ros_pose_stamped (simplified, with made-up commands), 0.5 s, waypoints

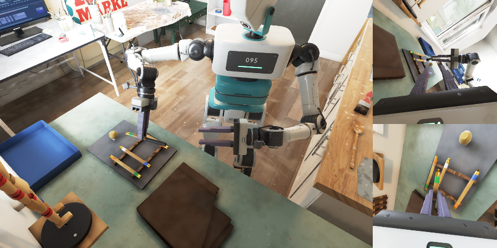R 463 -419 966, 51 -9 -86, -84 19 -52, 13. L 465 -172 1011, 0 -99 -13, -41 -12 90, 40. Base. Camera 971 -147 1612, -68 -11 -73, -15 99 -1
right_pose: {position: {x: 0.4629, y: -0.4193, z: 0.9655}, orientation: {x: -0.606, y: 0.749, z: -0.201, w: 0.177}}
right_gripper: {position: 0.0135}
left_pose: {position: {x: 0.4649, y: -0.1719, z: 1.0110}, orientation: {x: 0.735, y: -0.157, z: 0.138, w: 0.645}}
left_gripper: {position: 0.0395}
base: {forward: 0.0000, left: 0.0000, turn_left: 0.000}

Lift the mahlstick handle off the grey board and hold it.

right_pose: {position: {x: 0.4681, y: -0.3121, z: 0.9981}, orientation: {x: -0.683, y: 0.701, z: -0.100, w: 0.181}}
right_gripper: {position: 0.0083}
left_pose: {position: {x: 0.4698, y: -0.1691, z: 1.0084}, orientation: {x: 0.733, y: -0.154, z: 0.136, w: 0.649}}
